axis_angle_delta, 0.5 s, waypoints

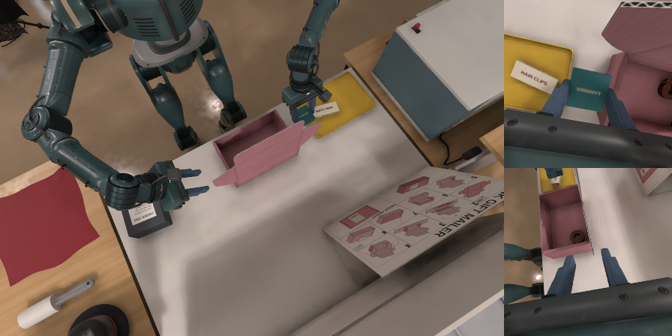R 585 -136 1084, 3 68 -73, 100 -2 3, 40. L 515 239 984, 27 0 -96, 2 -100 1, 53. Base. Camera 845 -88 1826, -29 11 -95, 48 87 -4

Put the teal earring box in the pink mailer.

right position: 0.0 0.0 0.0; rotation: 0.90 -0.06 0.44 0.2
left position: 2.7 -12.8 -2.5; rotation: -0.46 0.01 -0.89 0.5; gripper: 4.3
